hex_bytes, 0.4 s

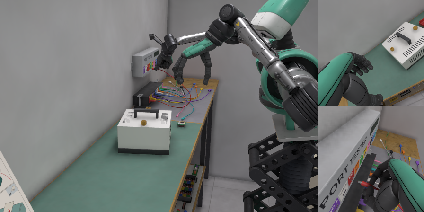R -12 353 1740, -44 89 12, 26 0 96, 0, tips 18 35 106, 19 55 108, 7 45 64, -10 42 57, -21 41 52. L 110 231 996, 0 100 0, 97 0 -23, 61, tips 15 -9 125, 21 -85 126, 4 -85 125, -12 -86 122, -27 -87 110. Base. Camera 538, 0 30 95, 100 -1 0

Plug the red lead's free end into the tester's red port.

88A80E85683679A7A1FFF8008008008008008008008008008008008008008008008008008008008008005E0800800800800800800800800800800800800800800800800800800
